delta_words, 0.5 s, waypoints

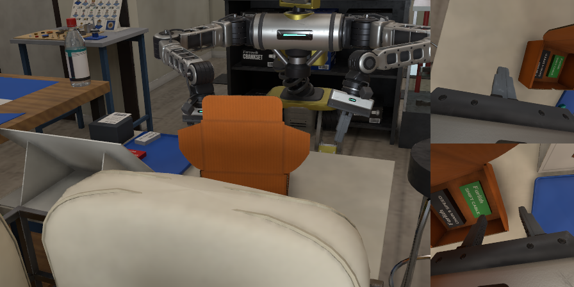R -51 521 1253, 0 100 -1, -97 0 23, 62. L 316 489 1188, -30 93 -21, -94 -26 20, 0. Base. Camera 640, -2 38 92, 100 4 0

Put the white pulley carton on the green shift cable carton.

R left 102 down 17 away 112 cw 7 L right 0 B500500500
